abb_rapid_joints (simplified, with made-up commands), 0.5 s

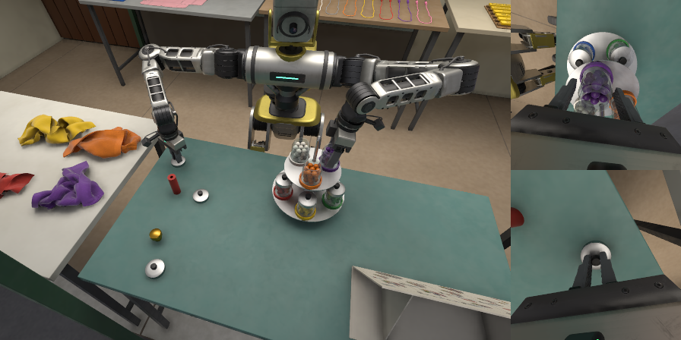R joints 107 98 -123 127 -102 80 -118, 279 -393 27, 0 0 -100, -52 -85 1, 16. L joints 124 54 -107 122 -63 81 -27, 346 165 211, -1 -17 -99, 100 -3 -1, 68. Torso joints 338. Base. Camera 967 53 832, -64 -13 -76, -18 98 -2
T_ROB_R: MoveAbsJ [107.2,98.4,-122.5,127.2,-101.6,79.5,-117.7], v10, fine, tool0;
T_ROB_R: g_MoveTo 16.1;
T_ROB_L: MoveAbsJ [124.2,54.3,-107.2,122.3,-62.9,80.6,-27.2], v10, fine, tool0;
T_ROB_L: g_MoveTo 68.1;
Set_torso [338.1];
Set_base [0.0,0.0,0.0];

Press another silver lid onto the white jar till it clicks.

T_ROB_R: MoveAbsJ [109.4,97.4,-117.8,130.5,-97.6,85.3,-114.4], v80, fine, tool0;
T_ROB_R: g_MoveTo 9.1;
T_ROB_L: MoveAbsJ [127.2,53.6,-104.7,119.2,-58.5,84.9,-28.2], v80, fine, tool0;
Set_base [-0.2,0.0,0.0];
